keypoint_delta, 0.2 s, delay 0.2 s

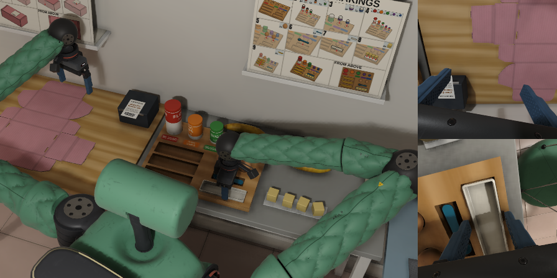R 69 1309 1002, 0 100 0, -31 0 -95, 54. L -446 1115 1298, 0 100 0, -85 0 52, 110. Camera 1359, 0 73 68, 100 -1 0

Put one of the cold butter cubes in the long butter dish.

R529481500499500495501500504 L500500500
